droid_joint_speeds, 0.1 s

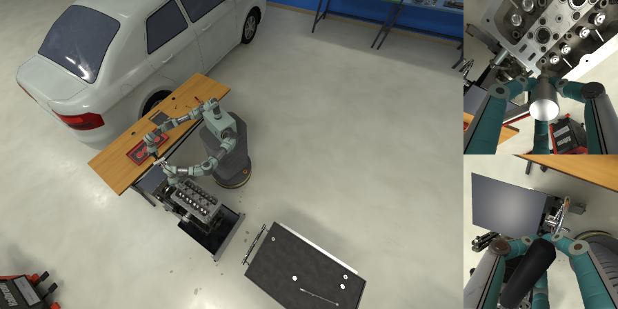R joints 79 23 -50 70 109 -139 -96, 661 -216 994, 23 -2 -97, -97 -3 -23, 4, tips 0 -10 146, 9 5 147, -9 5 147. L joints 104 25 -96 66 129 -109 -12, 646 193 1017, 15 5 -99, -4 100 4, 15, tips 0 21 146, 12 -5 145, -12 -6 145. Torso joints 324. Base. Camera 539 1020 2515, -25 -43 -87, -78 62 -9

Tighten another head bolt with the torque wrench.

[-0.10, -0.02, 0.05, -0.01, -0.16, 0.09, -0.10, 1.00, 0.000, 0.000, 0.000, 0.000, 0.000, 0.000, 0.000, 0.000, 0.000, -0.08, -0.01, -0.01, -0.03, -0.08, 0.05, -0.01, 0.82, 0.000, 0.000, 0.000, 0.000, 0.000, 0.000, 0.000, 0.000, 0.000, 0.000, 0.000, 0.000, 0.00]
